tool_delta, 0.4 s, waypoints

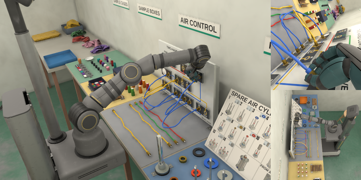R 222 614 1174, 29 94 17, -50 0 86, 8, tips 14 30 104, 18 51 105, 4 50 104. Base. Camera 881, -6 48 88, 99 12 0

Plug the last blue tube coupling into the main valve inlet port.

R497499490500500500492t498505498i499493498m500498499 B500500500
